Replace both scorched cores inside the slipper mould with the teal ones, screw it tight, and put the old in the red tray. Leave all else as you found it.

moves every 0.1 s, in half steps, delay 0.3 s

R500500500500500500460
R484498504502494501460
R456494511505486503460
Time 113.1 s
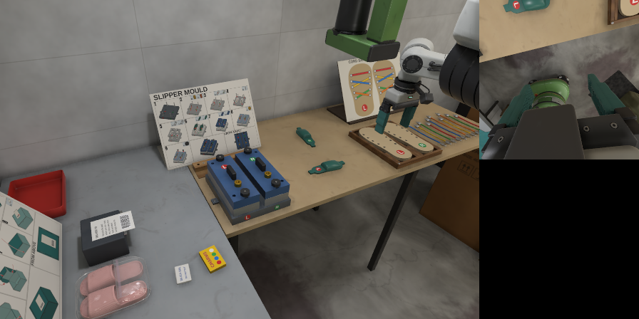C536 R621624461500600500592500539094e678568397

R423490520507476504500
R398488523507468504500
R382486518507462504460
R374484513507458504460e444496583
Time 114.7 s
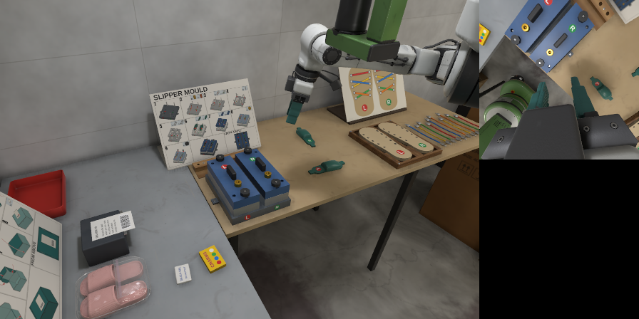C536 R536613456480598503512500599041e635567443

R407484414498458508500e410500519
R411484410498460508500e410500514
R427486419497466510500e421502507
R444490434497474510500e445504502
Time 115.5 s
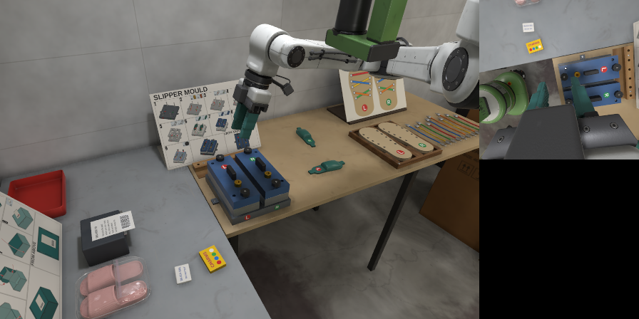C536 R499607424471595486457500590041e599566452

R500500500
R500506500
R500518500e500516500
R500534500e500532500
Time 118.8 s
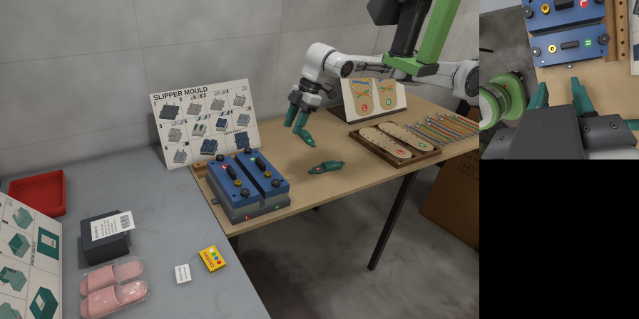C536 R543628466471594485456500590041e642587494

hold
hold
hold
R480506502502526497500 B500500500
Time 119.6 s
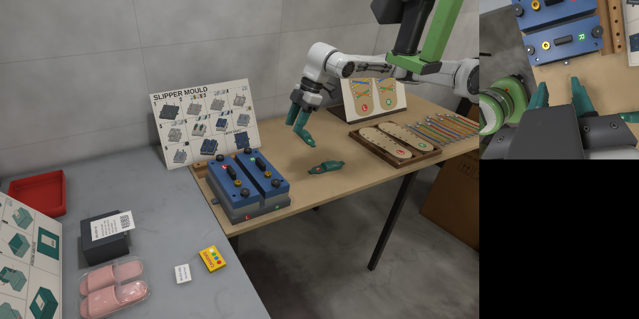C536 R544628468471595488463500593041e643587497

R428522508497604489500e394506472
R426520507496604491500e396508464
R427522506493604491500e398510456
R428520504492602493500e404512450
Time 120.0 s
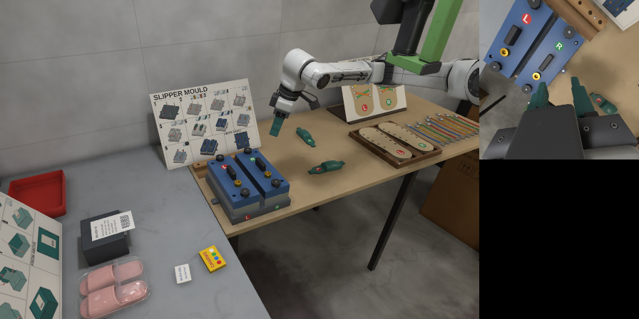C536 R528633471480598508537500593041e623589495

R426520503491602495500e407508445
R426522500490604497500e412504441
R426522500491604499500e418500438
R425520502489602503500e422498435
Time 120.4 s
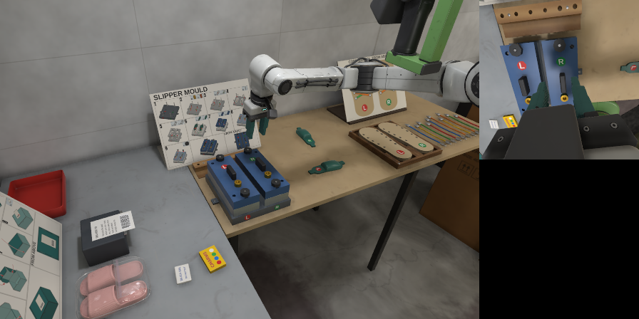C536 R512637472495599513591500541041e601591486

R425520502490600506500e428492434
R434518501491586507500e441490442
R449512500491566507500e456490453
R471506502494538506500e477494477
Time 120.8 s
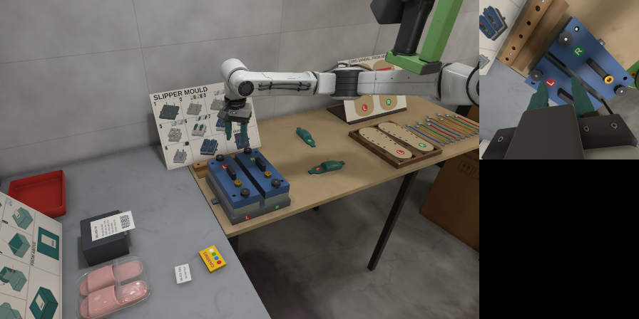C536 R496642473503600505594499466041e582591472

R488502500
hold
hold
hold
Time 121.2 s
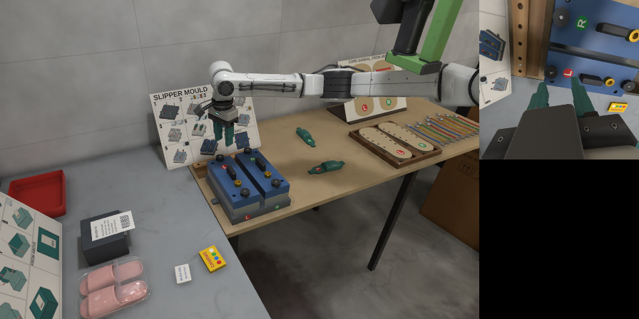C536 R487645473501600499573499432041e572588462

B505502500
B512506500
B516508500
B514507500
hold
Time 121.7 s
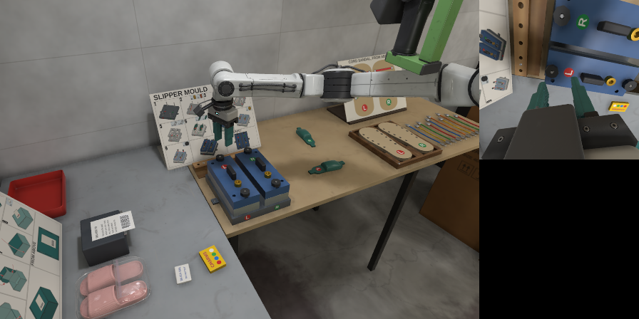C536 R486644473500600500573500432041e571589463

hold
hold
hold
hold
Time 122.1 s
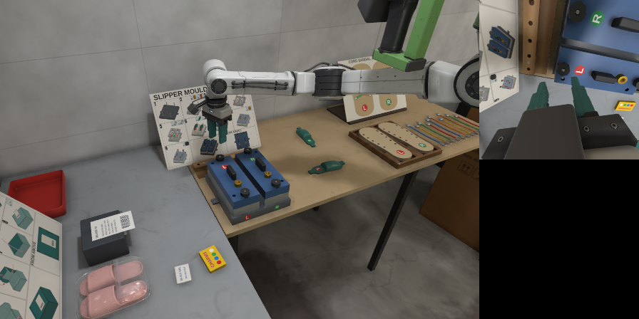C536 R481645477500600500573500432041e567589467

hold
R507512492
R513528487
R509552489
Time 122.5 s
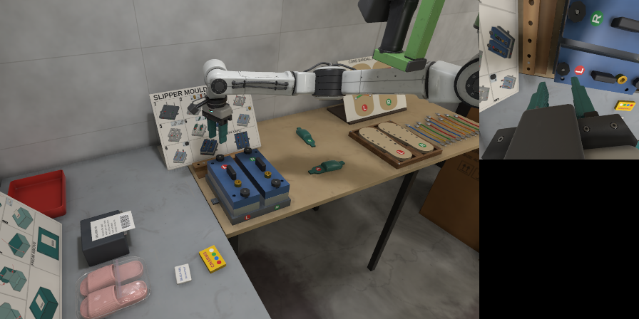C536 R481645477500600500573500432041e567589467

R503566495
R501564498
R501548498
R500536500
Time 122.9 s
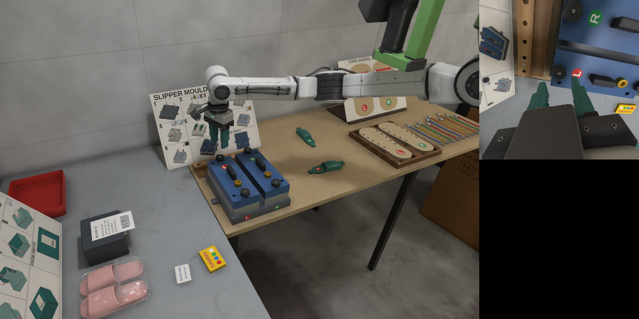C536 R483651476500600500573500432041e569593467

R500530500
hold
R500504500
hold
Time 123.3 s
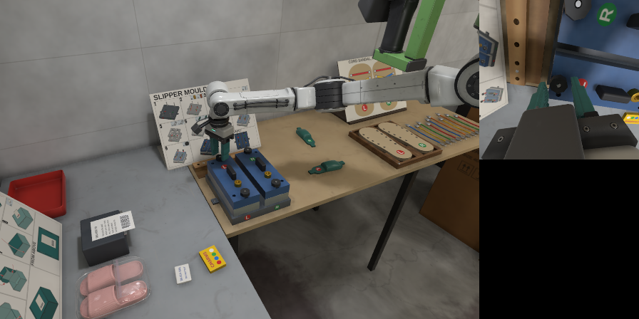C536 R483662475500600500573500432041e568598464

R500500500500500500479
hold
hold
hold
hold
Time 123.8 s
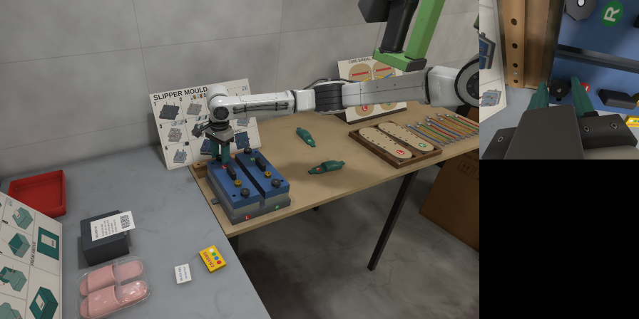C536 R483665475500600500573500432041e568598463

hold
hold
hold
R501498498500452500500e502490508
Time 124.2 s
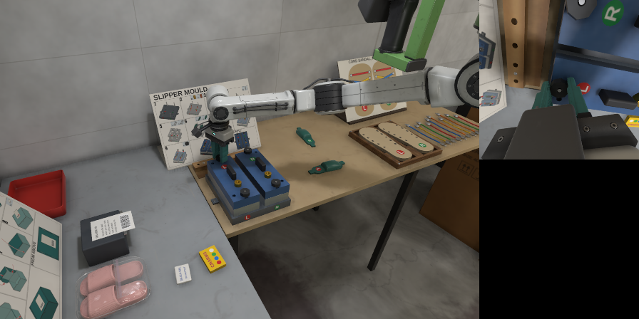C536 R483665475500600500573500432029e568598463

R501498498500406500500
R503498499500388500500
R503498499500386500500e501488510
R501498498500386500500
R501498498500386500500
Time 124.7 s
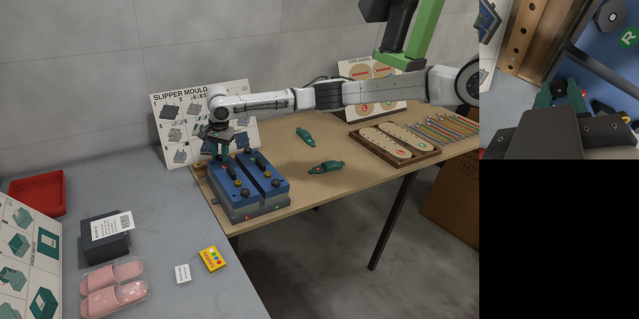C536 R483665475500600500595500469029e568597464

R501498498500384500500e504486509
R501498498500384500500
R501498498500386500500
R501498498500386500500e500488507
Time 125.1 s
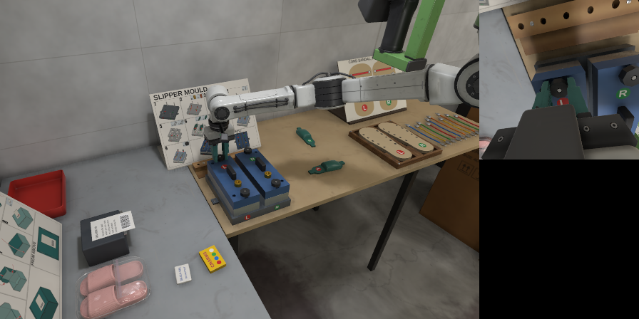C536 R483665475500600500586500551029e568595465

R501498498500386500500
R501498498500386500500
R501498498500386500500e500488504
R501498498500386500500
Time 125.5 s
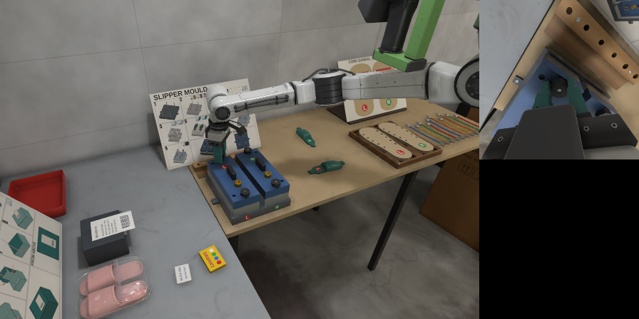C536 R483665475500600500529500596029e568592466

R501498498500386500500
R501498498500386500500e500490504
R501498498500386500500
R501498498500386500500
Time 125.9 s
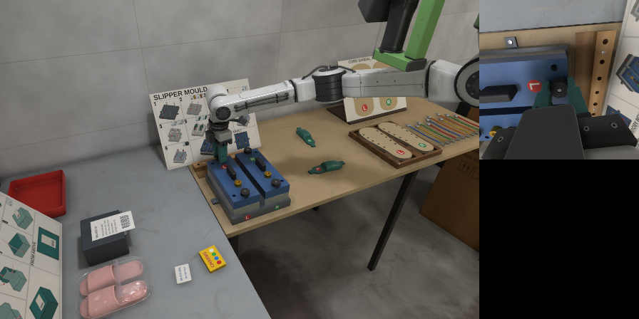C536 R483665475500600500439500579029e567590467

R501498498500386500500e498490503
R501498498500386500500
R501498498500386500500
R501498498500386500500
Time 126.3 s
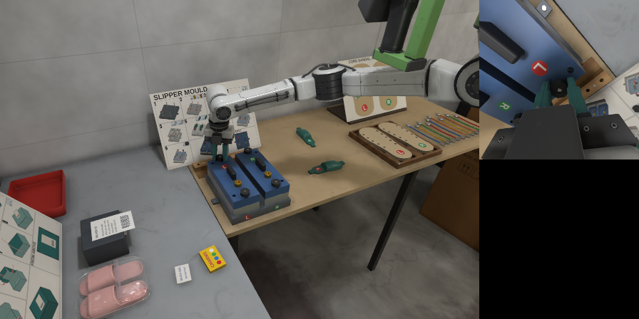C536 R483665475500600500400500507029e567589468

R501498498500386500500e498490503
R501498498500390500510
R501498498500412500509
R501498498500438500500
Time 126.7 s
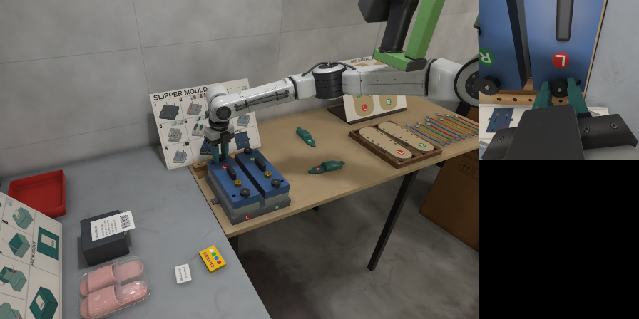C536 R483665475500600500429500430029e567587468

R501498498500468500500
hold
hold
R502498501500500500500
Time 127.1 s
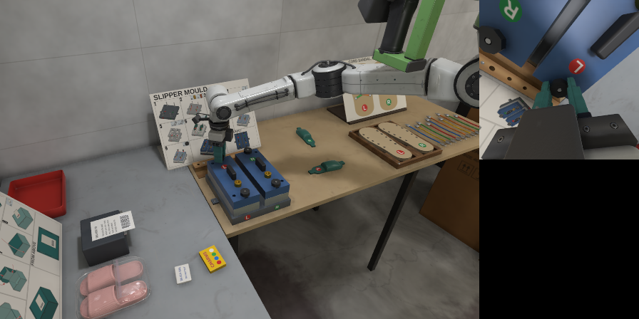C536 R483665475500600500479500402032e567586468

hold
hold
hold
R500500500500550500500e497496498
R500500500500598500500
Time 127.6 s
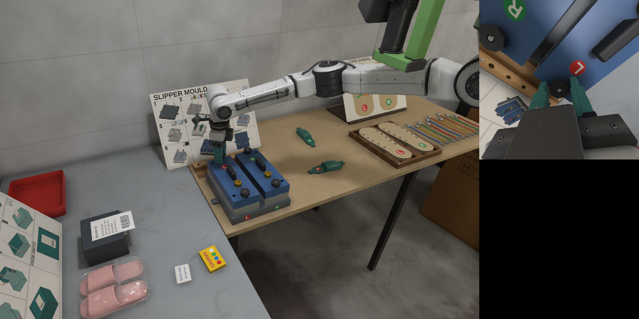C536 R483664475500600500480500402038e567586468

R500498500500618500500
R500500500500620500500e503506499
R500500500500620500500
R500498500500618500500
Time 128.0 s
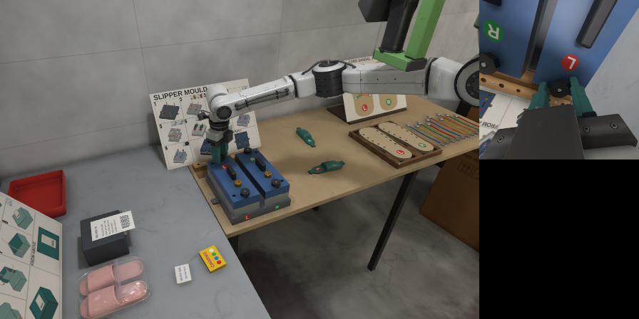C536 R483664475500600500447500415038e567586468

R501500498500618500500e498506499
R500500500500620500500
R500498500500620500500
R500498500500618500500e499506497
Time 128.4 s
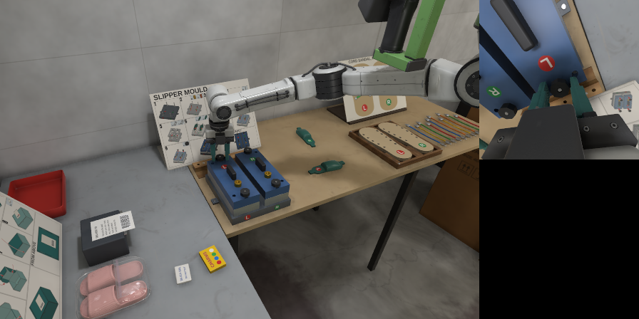C536 R483664475500600500400500498038e567588468

R501500498500618500500
R500500500500620500500
R503500499498620499500e501506498
R500498500500618500500
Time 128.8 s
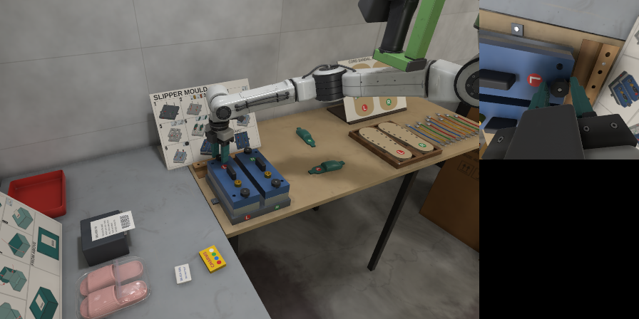C536 R483664475500600500435500576038e568589468

R500498500500618500500
R501500498500620500500e499510495
R500500500500620500500
R500500500500620500500
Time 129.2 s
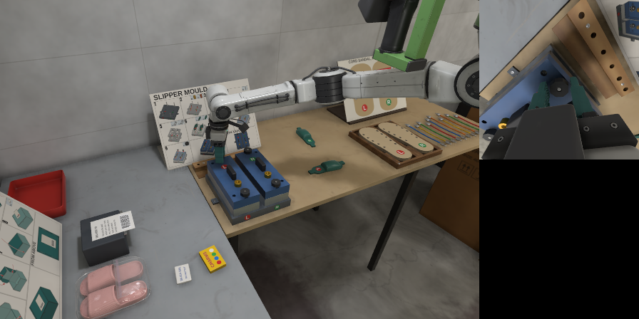C536 R483664475500600500518500598038e568591467

R500500500500618500500e500510496
R500500500500618500500
R500498500500620500500
R501500498500620500500e501512494
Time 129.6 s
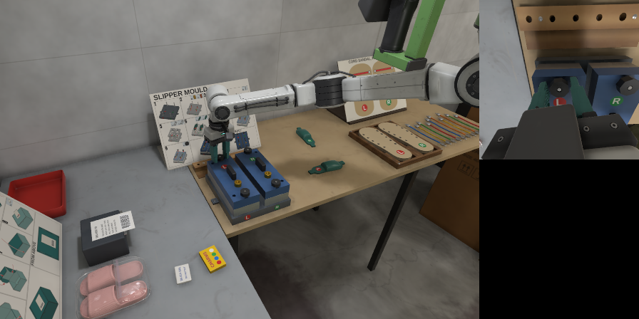C536 R483665475500600500588500547038e568594465

R503500499500618500500
R500498500500614500482
R500500500500592500500
R500500500500562500500e501504498
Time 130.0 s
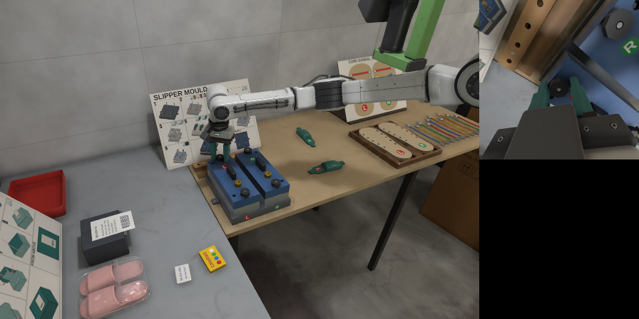C536 R483664475500600500596500472038e568596464

R500500500502532501500
hold
hold
hold
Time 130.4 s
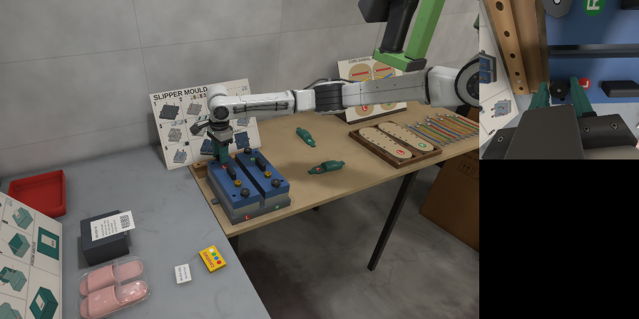C536 R483664475500600500555500416037e568599463

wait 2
R501498498498450499500
R501498498498402499500
R501498498500382500500e498484511
R501498498500380500500
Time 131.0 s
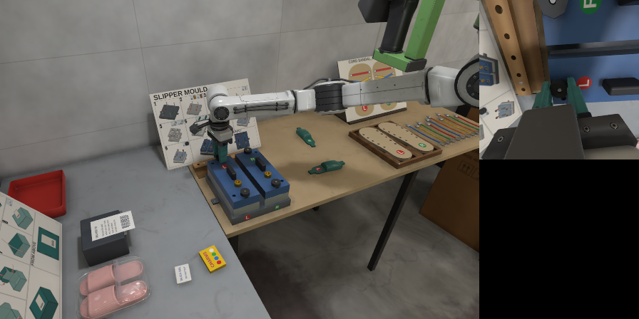C536 R483664475500600500553500415029e568599463

R501498498500380500500
R501498498501382498500e498484508
R501498498501382498500
R501498498501380498500
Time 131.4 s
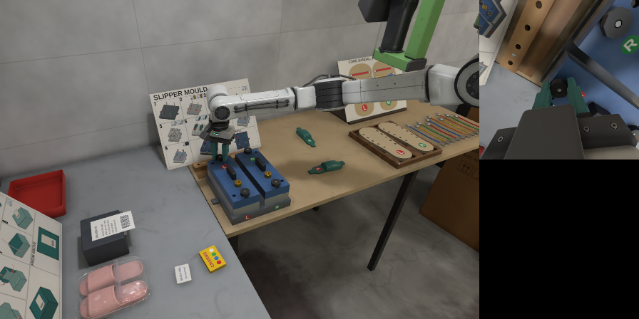C536 R483664475499600500598501479029e568596465

R501498498501380498500
R503498499500380500500e498484508
R503498499500380500500
R503498499501382498500
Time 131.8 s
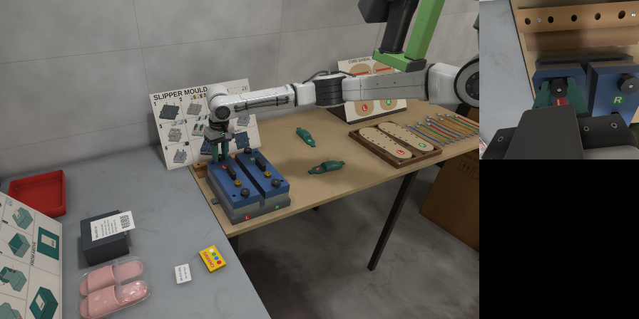C536 R483664475500600500578500563029e568594466

R501498498500382500500
R501498498500380500500e498486503
R503498499500380500500
R503498499500380500500
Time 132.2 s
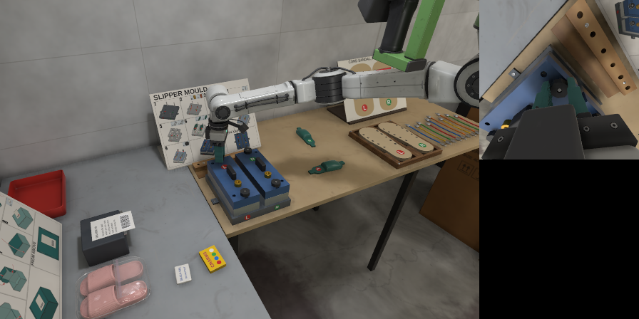C536 R483664475500600500501500600029e568591467

R503498499500382500500e501492505
R503498499500382500500
R502498501500380500500
R500498500500380500500e499490502
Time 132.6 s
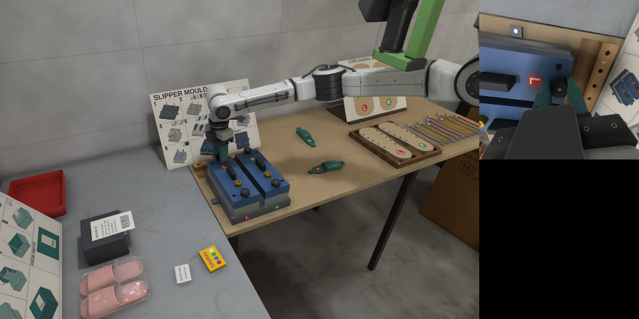C536 R483664475500600500422500563029e567589467

R500498500500382500500
R500498500500382500500
R502498501500380500500e501490503
R500498500500384500510
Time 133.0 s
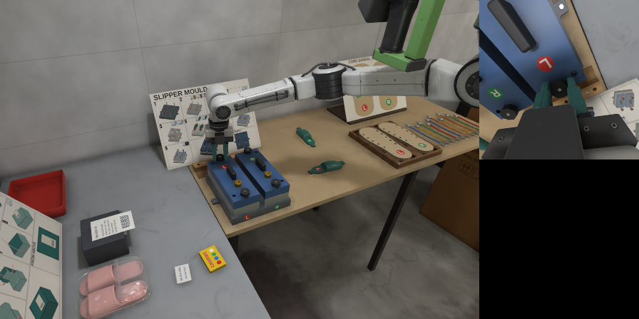C536 R483664475500600500402500480029e567587468

R500498500500410500509
R500498500500438500500
R500498500500468500500
hold
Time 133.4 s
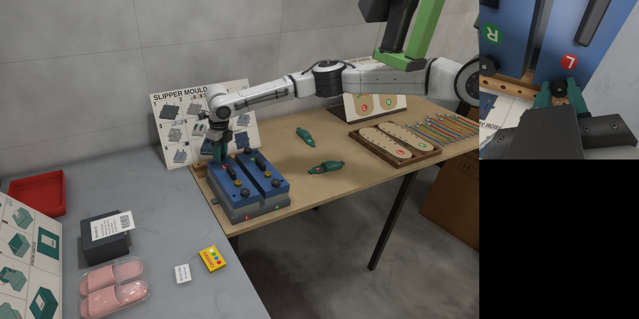C536 R483664475500600500453500412029e567586468

R500500500500498500500
hold
hold
hold
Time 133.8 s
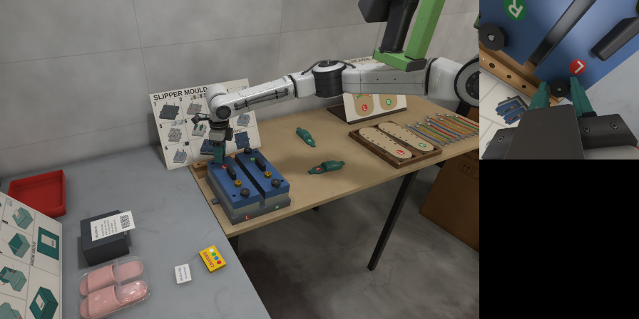C536 R483664475500600500480500402038e567586468

R501498498500550500500e505496503
R501498498500600500500
R502498501500620500500
R500500500500620500500e503504499
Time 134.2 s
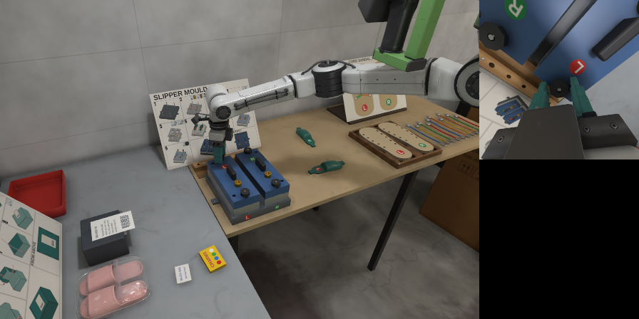C536 R483664475500600500476500403038e567586468

R500500500500620500500
R500500500500620500500
R501500498500620500500e502504501
R500498500500620500500
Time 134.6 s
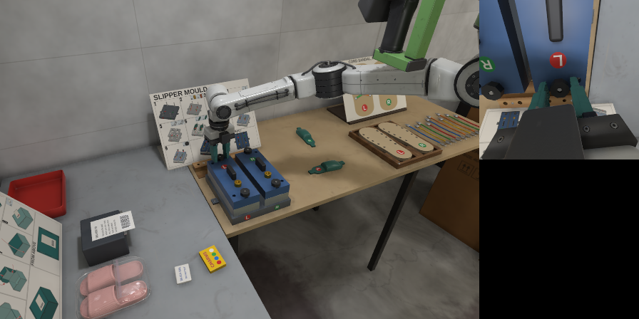C536 R483664475500600500416500446038e567587468

R500498500500620500500
R500500500500620500500e499508497
R500500500500620500500
R500500500500620500500
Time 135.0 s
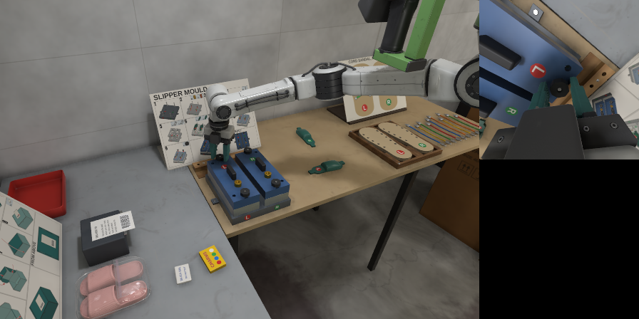C536 R483664475500600500410500543038e567588468

R503500499500620500500e499510497
R501498498500620500500
R500498500500620500500e499506497
R500502500500620500500
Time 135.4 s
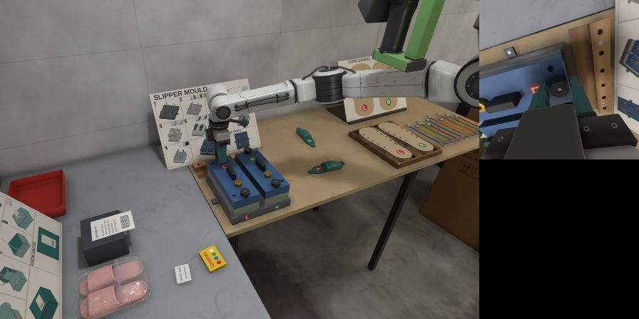C536 R483664475500600500477500597038e568590467

R502500501500620500500
R501500498500620500500e500508496
R500498500500620500500
R500498500500620500500
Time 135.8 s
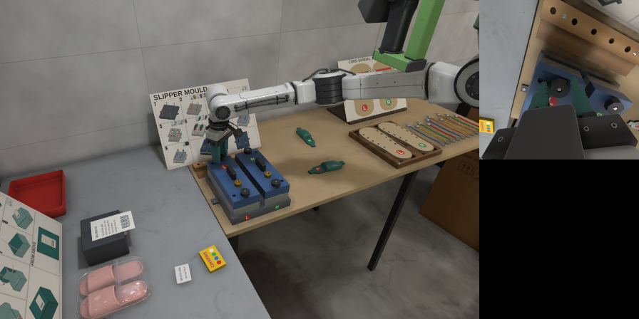C536 R483664475500600500561500579038e568592467

R501500498500620500500e501512494
R500500500500620500500
R500500500500620500500
R500500500500616500482e501512491
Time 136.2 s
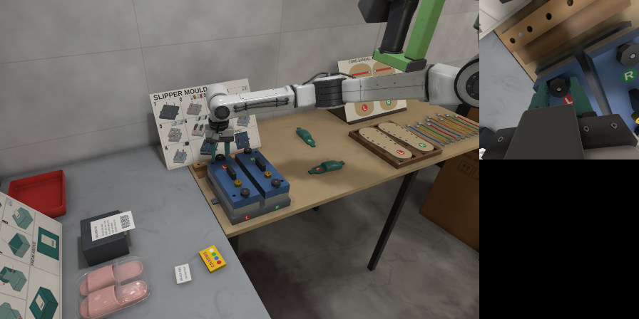C536 R483664475500600500600500501038e568595465

R500498500502592501500
R500498500500562500500
R501500498500532500500
hold
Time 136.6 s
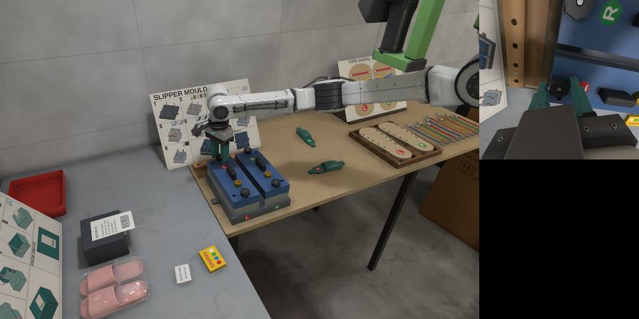C536 R483664475500600500566500425038e568597463

hold
hold
hold
hold
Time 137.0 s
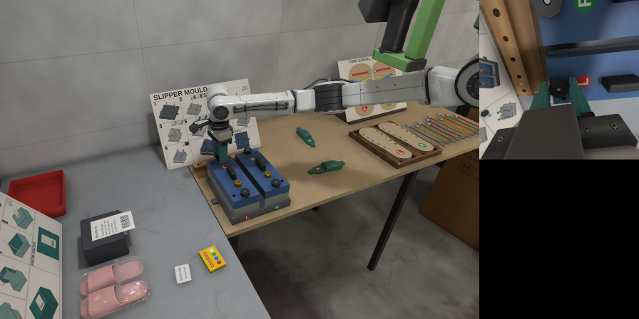C536 R483664475500600500549500413030e568598463

R501500498500450500500
R501498498500400500500e501486510
R501498498500380500500
R501498498500378500500
R501498498500378500500e498486511
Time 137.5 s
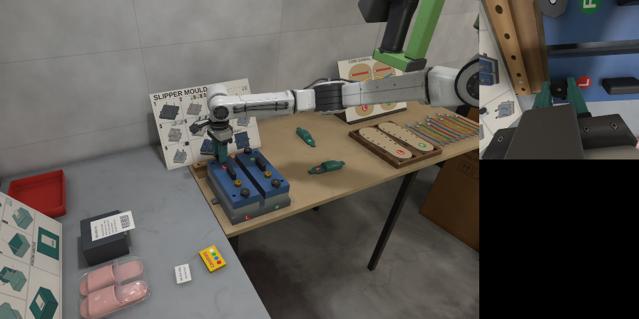C536 R483664475500600500561500421029e568598463

R501498498500378500500
R501498498500378500500
R501498498500380500500e499484509
R501498498500380500500
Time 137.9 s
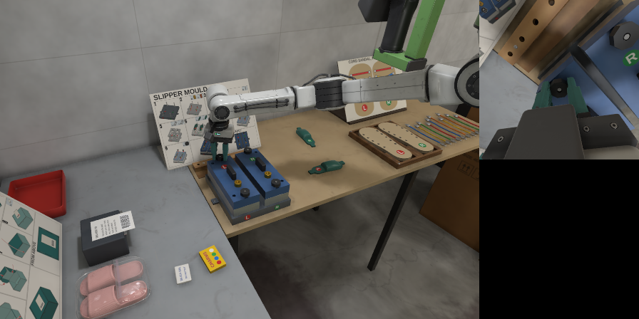C536 R483664475500600500600500497029e568595465

R501498498500378500500
R501498498500378500500
R501498498500380500500e497486505
R501498498500380500500
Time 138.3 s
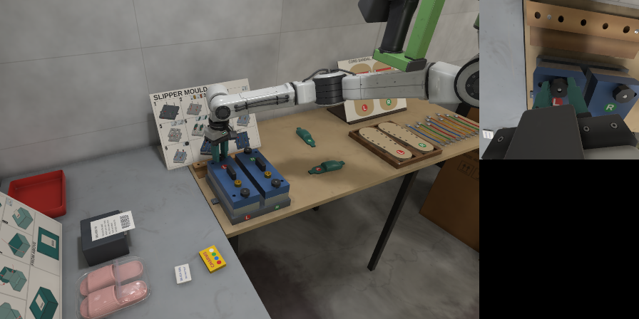C536 R483664475500600500565500576029e568592467

R501498498500380500500
R501498498501380498500e499486502
R501498498500378500500
R501498498500378500500
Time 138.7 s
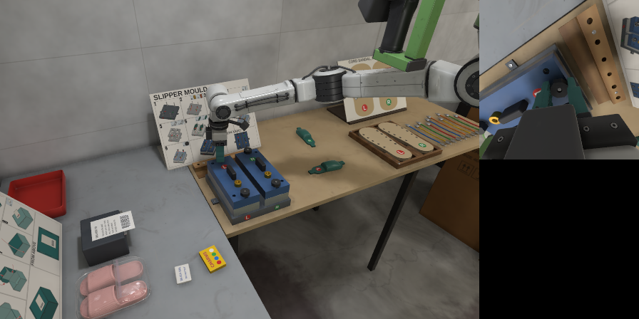C536 R483664475500600500481500598029e568590467

R501498498500380500500
R501498498500380500500e498490503
R500498500500380500500
R500498500500380500500
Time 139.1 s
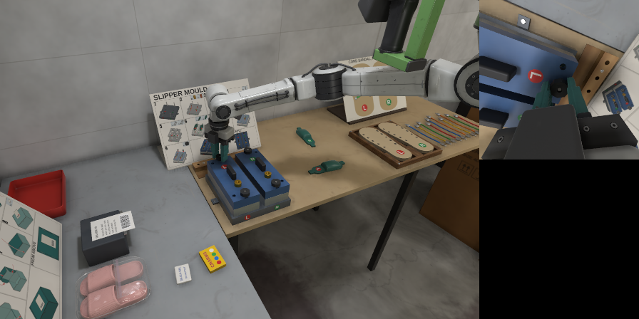C536 R483664475500600500411500546029e567588468

R500498500500380500500e502488501
R500498500500380500500
R500498500500384500510
R500498500500408500509
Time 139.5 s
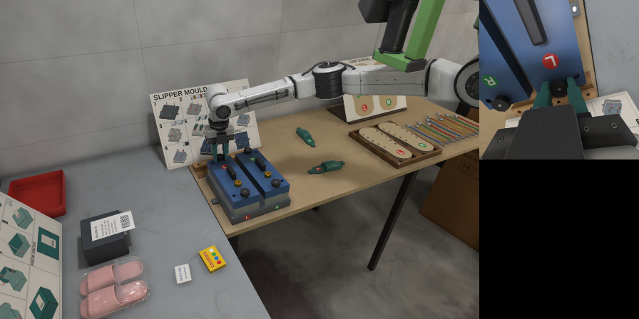C536 R483664475500600500409500460029e567587468

R500498500500438500500
R501498498500468500500e501494503
hold
hold
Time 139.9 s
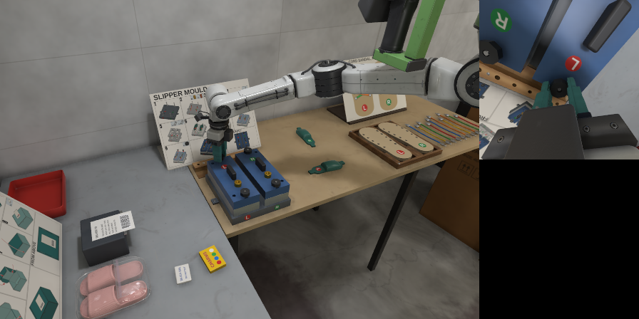C536 R483664475500600500466500406029e567586468

R500500500500500500500
hold
hold
hold
R500500500500550500500
